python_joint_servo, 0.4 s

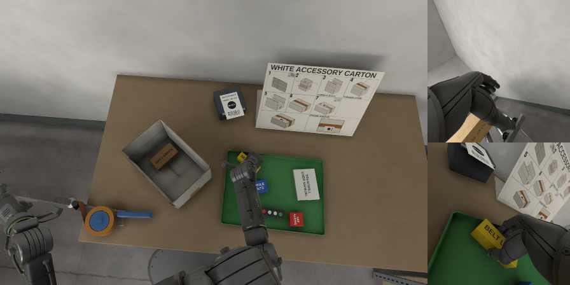R joints -12 12 16 78 -19 -46 61, 337 -455 22, 0 0 -100, 48 -88 0, 25, tips 15 21 104, 19 60 105, 4 59 105, -10 57 102, -23 56 91. L joints -7 13 -13 124 -38 -60 47, 498 252 325, 52 24 -82, -74 -35 -57, 70, tips 12 2 105, 17 -80 105, 3 -81 105, -11 -81 102, -23 -81 89. Torso joints 925. Base. Camera 163 -210 1066, 29 -14 -95, -45 -89 0
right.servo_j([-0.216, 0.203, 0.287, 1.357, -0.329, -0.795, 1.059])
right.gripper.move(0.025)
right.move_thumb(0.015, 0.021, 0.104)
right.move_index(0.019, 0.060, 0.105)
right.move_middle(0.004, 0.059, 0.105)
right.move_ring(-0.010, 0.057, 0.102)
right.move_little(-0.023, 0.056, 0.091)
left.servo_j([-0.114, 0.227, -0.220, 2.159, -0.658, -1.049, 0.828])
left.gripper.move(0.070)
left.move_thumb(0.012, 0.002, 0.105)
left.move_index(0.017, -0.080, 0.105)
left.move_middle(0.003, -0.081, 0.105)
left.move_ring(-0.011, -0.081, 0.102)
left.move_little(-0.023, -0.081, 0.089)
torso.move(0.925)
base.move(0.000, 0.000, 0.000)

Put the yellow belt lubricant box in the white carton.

right.servo_j([-0.281, 0.215, 0.298, 1.566, -0.267, -0.932, 1.007])
right.gripper.move(0.010)
right.move_thumb(0.014, 0.053, 0.090)
right.move_index(0.017, 0.040, 0.098)
right.move_middle(0.004, 0.050, 0.102)
right.move_ring(-0.010, 0.052, 0.101)
right.move_little(-0.022, 0.055, 0.091)
left.move_ring(-0.011, -0.080, 0.102)
left.move_little(-0.023, -0.082, 0.089)
